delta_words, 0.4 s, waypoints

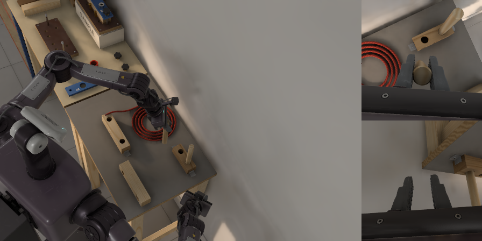R 234 1562 658, 34 71 62, -88 0 48, 26. L 88 1436 903, 45 90 1, 2 0 -100, 20. Base. Camera 1663, 8 84 54, 100 -10 0

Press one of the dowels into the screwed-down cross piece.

R right 0 L left 160 down 21 away 23 ccw 15 close 20 B500500500
